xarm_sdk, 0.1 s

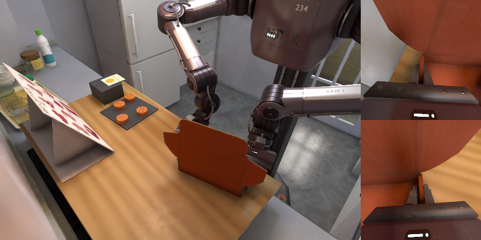R 574 -48 118, 59 6 -80, 28 -95 13, 15. L 515 155 119, 57 17 -81, 28 -96 0, 9. Camera 938 314 711, -54 -55 -64, -71 70 -1
right.set_servo_cartesian([574.1, -47.5, 117.5, 170.8, -35.6, 21.6])
right.set_gripper_position(115)
left.set_servo_cartesian([514.6, 155.2, 119.4, -179.9, -36.3, 16.2])
left.set_gripper_position(67)

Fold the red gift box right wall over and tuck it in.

right.set_servo_cartesian([570.7, -48.4, 100.0, 169.4, -35.5, 22.5])
right.set_gripper_position(89)
left.set_servo_cartesian([514.7, 153.9, 118.9, -180.1, -36.0, 16.1])
left.set_gripper_position(1)
